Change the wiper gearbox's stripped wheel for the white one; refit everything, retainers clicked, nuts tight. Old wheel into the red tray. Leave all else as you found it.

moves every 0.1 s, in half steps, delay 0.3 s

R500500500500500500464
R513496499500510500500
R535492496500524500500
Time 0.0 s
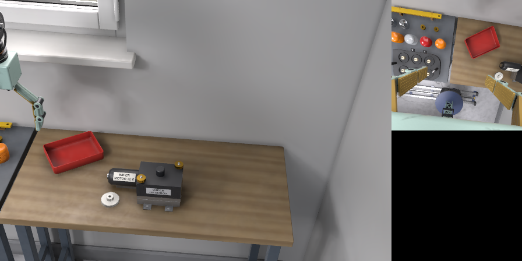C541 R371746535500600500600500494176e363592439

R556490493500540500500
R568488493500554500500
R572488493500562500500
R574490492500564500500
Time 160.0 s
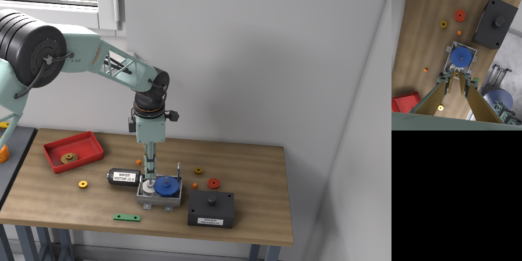C541 R478779527500600500515500401018e426623448

R500510500
R500510500
R500510500
R502510499
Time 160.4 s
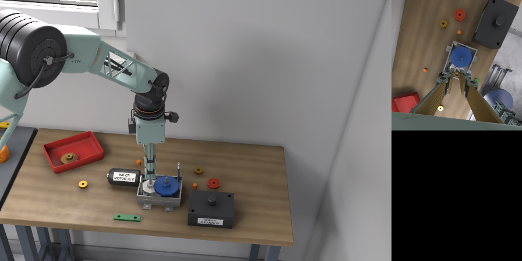C541 R478781527500600500515500401018e426624449

R502510499
R500508500
R500510500
R500510500
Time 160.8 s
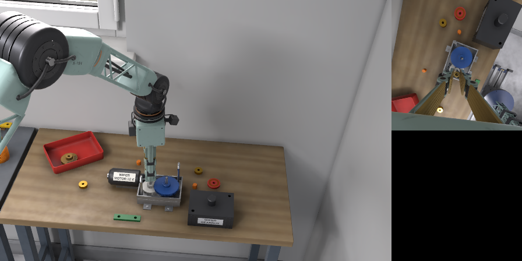C541 R478783527500600500515500401018e427625449

R500508500
R500508500
R500510500
R500512500
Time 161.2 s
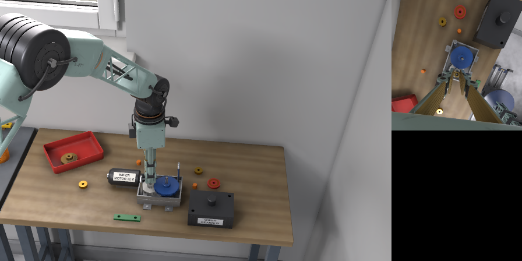C541 R478785527500600500515500401018e427626450

R500510500
R500510500
R500510500
R500510500
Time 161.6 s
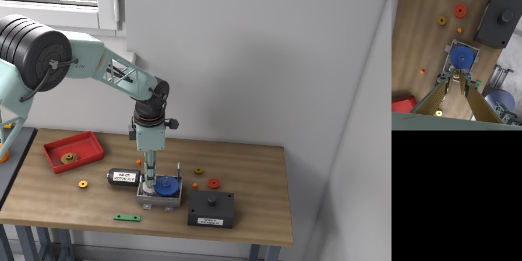C541 R478787527500600500515500401018e428627451

R499508498
R499504498
hold
R502502499
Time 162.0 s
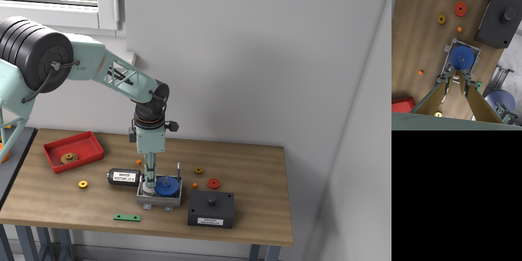C541 R478789527500600500515500401018e428629451

hold
R500502500500500500515
hold
hold
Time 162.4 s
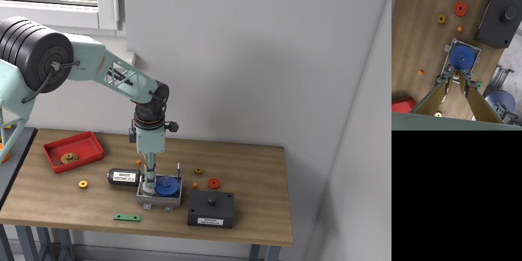C541 R478790527500600500515500401018e428629452

hold
hold
hold
hold
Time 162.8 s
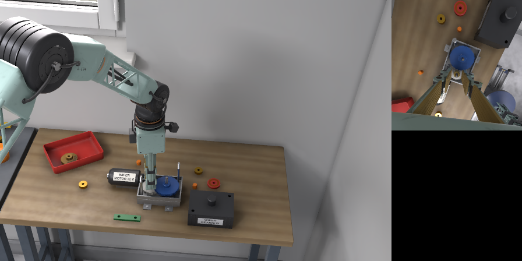C541 R478790527500600500515500401033e428629452

hold
R500478500
R502458499
R506448499
R516458504500500500526
R541476511500504500500
